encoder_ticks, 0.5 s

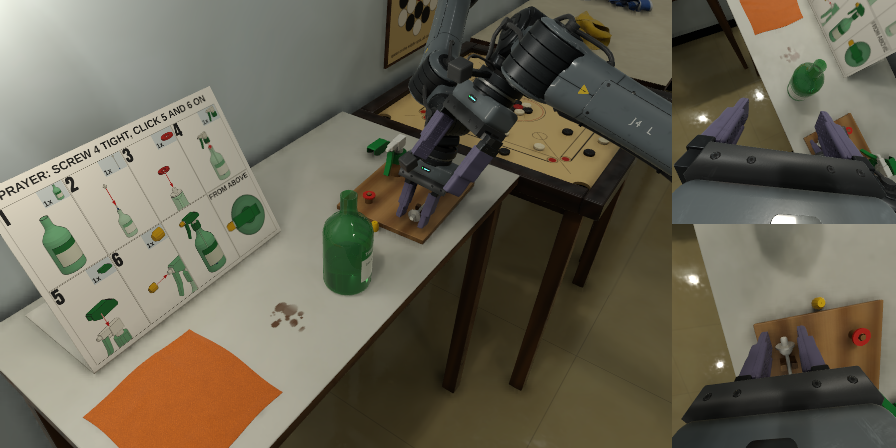R joints 20 29 -73 96 -30 -62 -121, 324 -59 40, 26 7 -96, 69 -72 13, 37. L joints 1 20 -37 128 -66 -99 -66, 354 96 252, 55 7 -83, 14 -99 0, 94. Torso joints 599. Base. Camera 643 749 705, -16 -76 -63, -98 20 0
2271,2373,1219,3139,1704,1340,668,37,2060,2272,1628,3504,1294,917,1294,94,599,0,0,2048

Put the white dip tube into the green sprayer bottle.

2271,2373,1219,3139,1704,1340,668,28,2060,2272,1628,3504,1294,917,1294,94,599,0,0,2048
